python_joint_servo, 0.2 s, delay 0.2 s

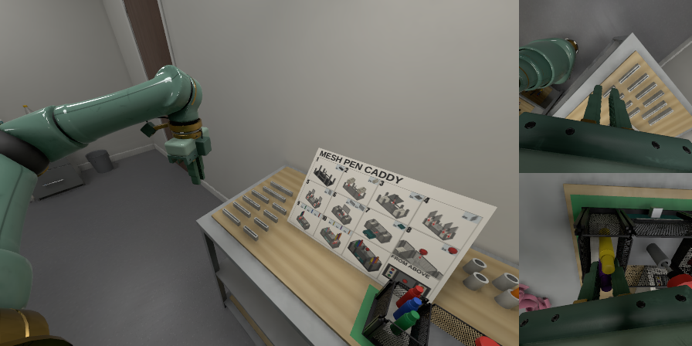R joints 121 95 -123 141 99 -93 82, 330 -364 126, 22 -2 -98, 9 100 0, 16. L joints 112 65 -87 109 149 -131 14, 431 333 279, 0 0 -100, 98 18 0, 13. Torso joints 331. Base. Camera 150 35 546, 76 33 -56, 39 -92 0
right.servo_j([2.107, 1.650, -2.147, 2.470, 1.729, -1.623, 1.438])
right.gripper.move(0.016)
left.servo_j([1.962, 1.135, -1.518, 1.910, 2.606, -2.281, 0.244])
left.gripper.move(0.013)
torso.move(0.331)
base.move(0.000, 0.000, 0.000)

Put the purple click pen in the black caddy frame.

right.servo_j([2.103, 1.647, -2.153, 2.469, 1.718, -1.615, 1.438])
right.gripper.move(0.027)
left.servo_j([1.963, 1.135, -1.518, 1.910, 2.607, -2.282, 0.245])
